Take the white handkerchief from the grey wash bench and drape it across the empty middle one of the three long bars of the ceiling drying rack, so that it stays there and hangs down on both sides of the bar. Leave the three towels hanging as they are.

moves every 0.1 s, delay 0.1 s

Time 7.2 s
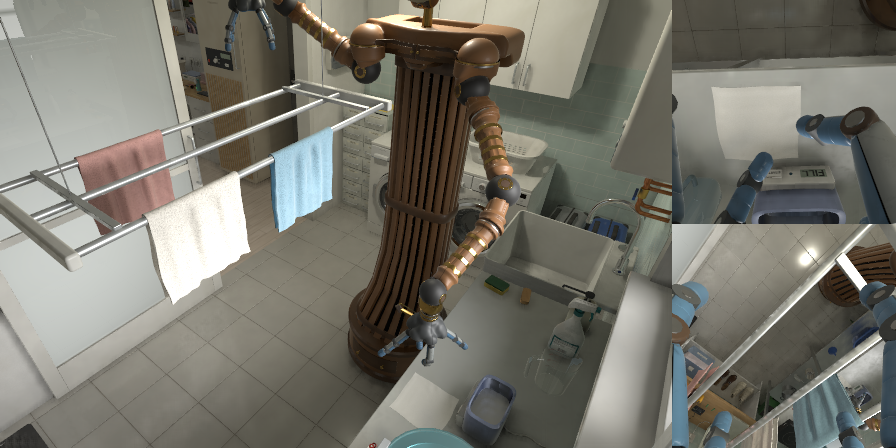C534 R425584682500600500579500438196t500390679i609500679m500609679r391500679e452561772 L578797494500600500491500600043t500531679i644500660m500469679r354500658e642674559

R501521501e497522496 L501521501e495522500
R501520501e498522496 L501520501e495522500
R502521501e498522496 L501521501e495523500
R502522501e498523497 L501521501e495523501
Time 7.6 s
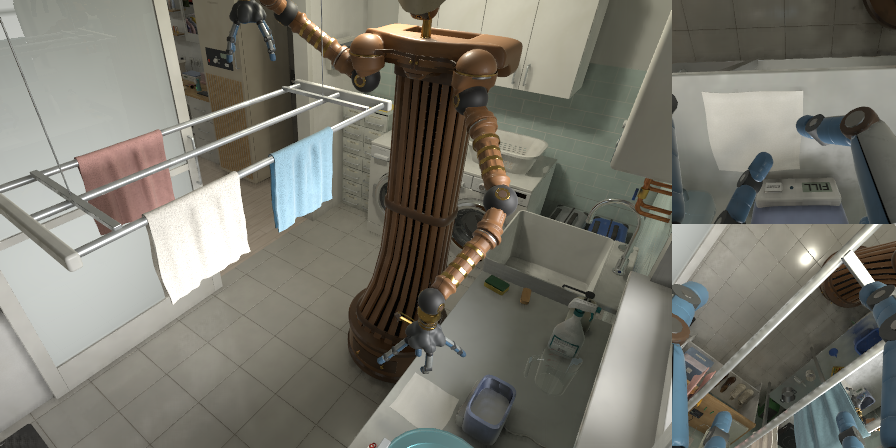C534 R425594682500600500579500438196t500390679i609500679m500609679r391500679e452571771 L578806494500600500491500600043t500531679i644500660m500469679r354500658e642683559

R502520502e498521496 L501520501e495522500
R502519502e498521496 L501519501e495522500
R502520501e498521496 L501519501e495522500
R501520501e498521496 L501520501e495522500
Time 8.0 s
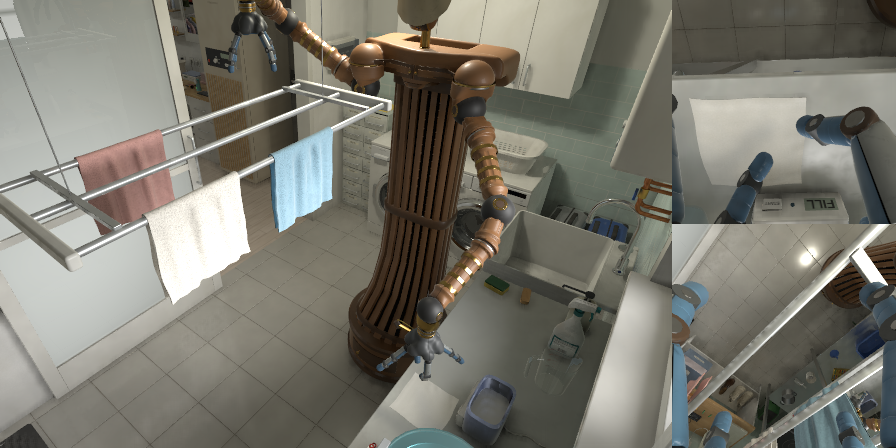C534 R425604682500600500579500438196t500390679i609500679m500609679r391500679e452582772 L578817494500600500491500600043t500531679i644500660m500469679r354500658e642695560

R501518501e498520495 L501518500e496521500
R502513501e499518494 L501514501e499518499
R502508501e499511494 L501508501e499512499
hold
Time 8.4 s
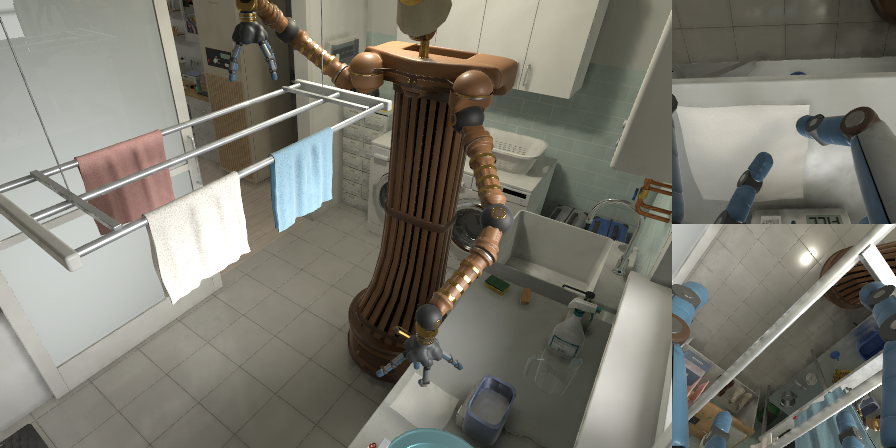C534 R425611682500600500579500438196t500390679i609500679m500609679r391500679e452590771 L578824494500600500491500600043t500531679i644500660m500469679r354500658e643702559

hold
hold
hold
hold
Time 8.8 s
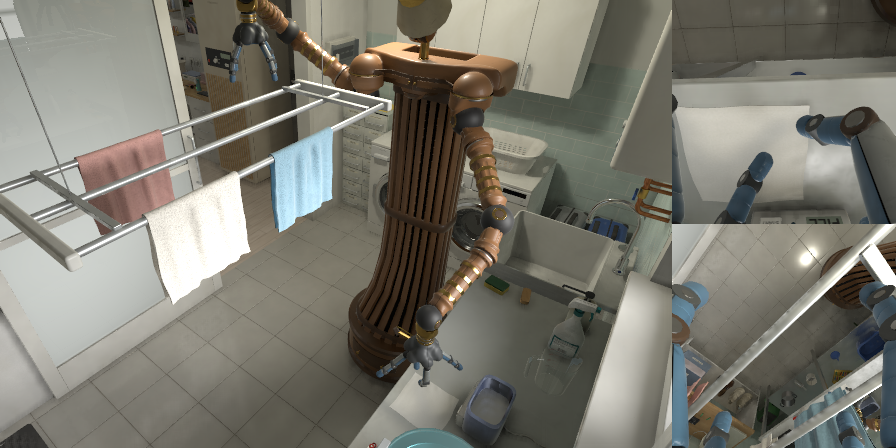C534 R425611683500600500579500438196t500390679i609500679m500609679r391500679e452589771 L578823494500600500491500600043t500531679i644500660m500469679r354500658e643702559

hold
L501502501
L502504501
L502504501
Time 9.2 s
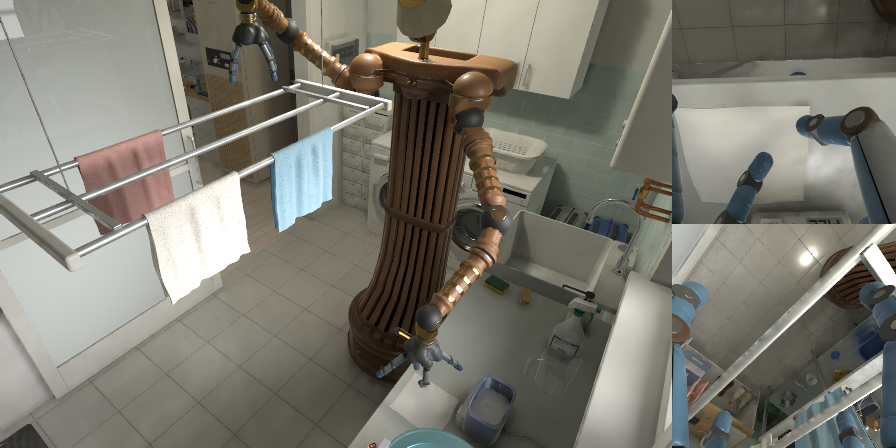C534 R425611682500600500579500438196t500390679i609500679m500609679r391500679e452589771 L578825494500600500491500600043t500531679i644500660m500469679r354500658e643703559

L502504501
L501504500
L501504500
L502504501
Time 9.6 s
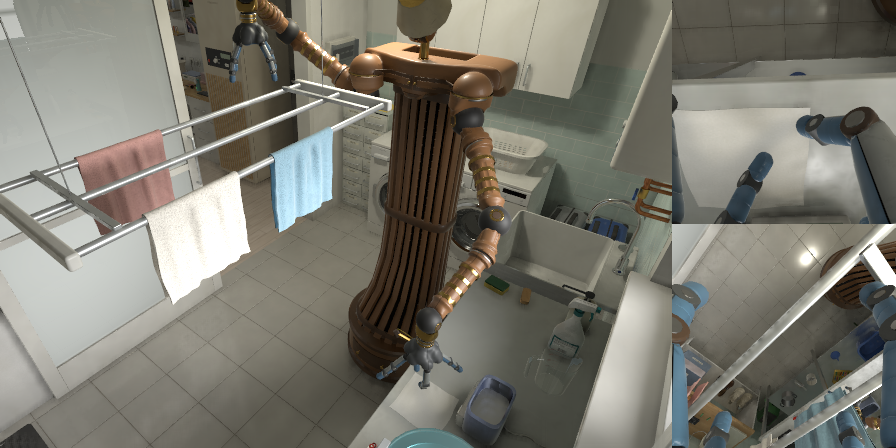C534 R425611682500600500579500438196t500390679i609500679m500609679r391500679e452589771 L579826494500600500491500600043t500531679i644500660m500469679r354500658e642704560

L502505501
L502504501
L502504501
L502504501
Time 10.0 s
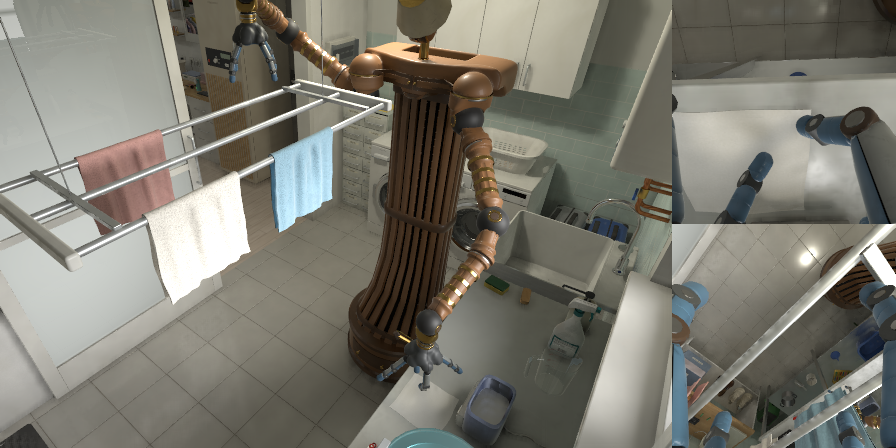C534 R425611682500600500579500438196t500390679i609500679m500609679r391500679e452589771 L579829494500600500491500600043t500531679i644500660m500469679r354500658e640705560

L501505501
L501504501
L501504501
L500504501
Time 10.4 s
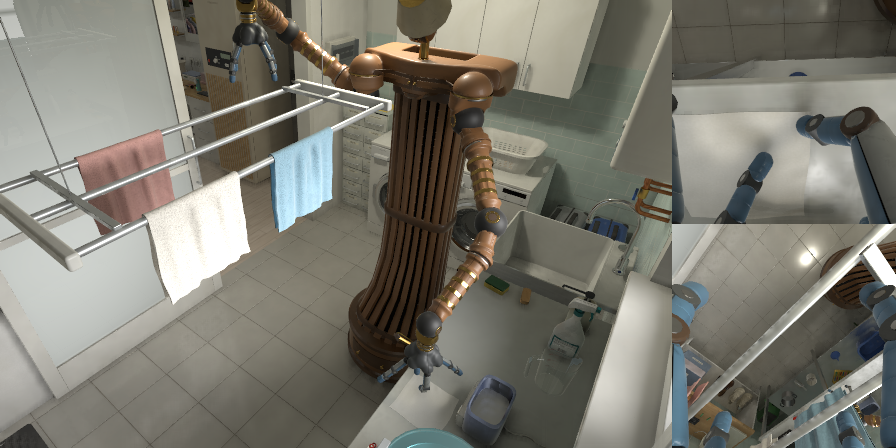C534 R425611682500600500579500438196t500390679i609500679m500609679r391500679e452590771 L579831494500600500491500600043t500531679i644500660m500469679r354500658e639706561

L500504501
L501504500
L502504500
L501505502
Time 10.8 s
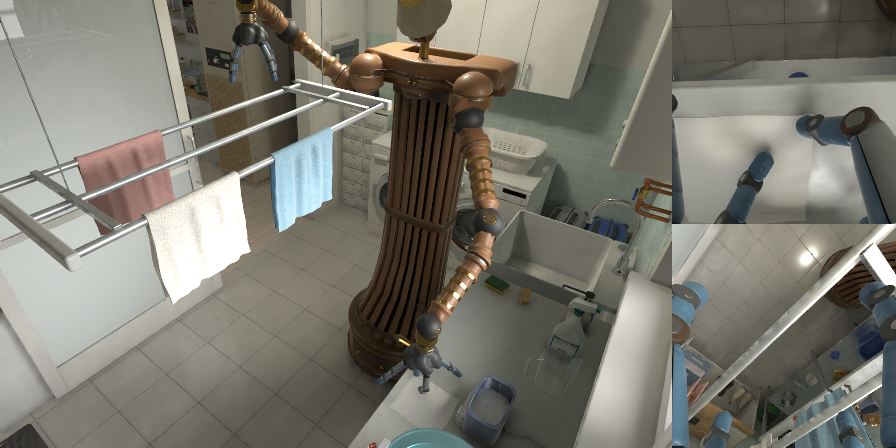C534 R425611683500600500579500438196t500390679i609500679m500609679r391500679e452589771 L579833494500600500491500600042t500531678i644500660m500470679r354500658e637707561

L501499501
Lt500500501
hold
hold
